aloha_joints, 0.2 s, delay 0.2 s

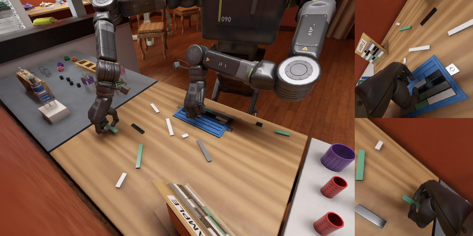R joints 84 58 -110 93 53 -47 68, 513 -345 16, -13 3 -99, 97 -20 -13, 3, tips 17 33 107, 18 58 108, 7 44 65, -10 41 58, -22 41 52. L joints 62 2 -95 106 36 -107 89, 309 -62 26, -19 25 -95, -97 9 22, 11, tips 17 -29 107, 17 -66 108, 6 -43 73, -10 -40 64, -22 -40 58. Torso joints 298. Base. Camera 809 127 490, -64 -37 -67, -45 89 -6
[1.089, 0.028, -1.658, 1.845, 0.632, -1.870, 1.562, 0.11, 0.017, -0.029, 0.107, 0.017, -0.066, 0.108, 0.006, -0.043, 0.073, -0.010, -0.040, 0.064, -0.022, -0.040, 0.058, 1.461, 1.010, -1.920, 1.627, 0.923, -0.827, 1.179, 0.03, 0.017, 0.033, 0.107, 0.018, 0.058, 0.108, 0.007, 0.044, 0.065, -0.010, 0.041, 0.058, -0.022, 0.041, 0.052, 0.298, 0.000, 0.000, 0.000]

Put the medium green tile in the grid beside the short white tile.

[1.142, 0.309, -1.669, 2.053, 0.585, -1.711, 1.459, 0.10, 0.017, -0.030, 0.107, 0.017, -0.065, 0.108, 0.006, -0.043, 0.074, -0.010, -0.040, 0.066, -0.021, -0.040, 0.059, 1.477, 0.975, -1.919, 1.900, 0.792, -1.043, 1.445, 0.00, 0.018, 0.037, 0.104, 0.019, 0.053, 0.106, 0.007, 0.044, 0.064, -0.010, 0.041, 0.058, -0.021, 0.042, 0.052, 0.299, 0.000, 0.000, 0.000]
